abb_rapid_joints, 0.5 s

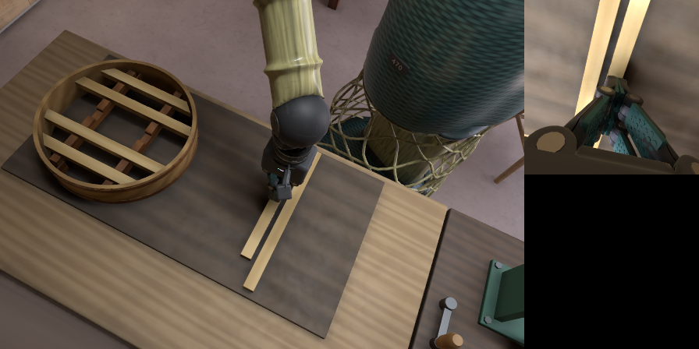R joints 135 7 49 114 -51 -49 43, 583 100 59, 0 1 -100, 52 -85 -1, 0. Torso joints 488. Camera 860 334 768, -33 -34 -88, -83 54 10
MoveAbsJ [135.0,7.1,48.5,114.0,-50.7,-49.0,43.0], vmax, fine, tool0;
g_MoveTo 0.0;
Set_torso [488.3];

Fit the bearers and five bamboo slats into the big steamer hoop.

MoveAbsJ [133.8,6.7,47.4,114.2,-52.2,-47.4,43.6], vmax, fine, tool0;
Set_torso [487.3];
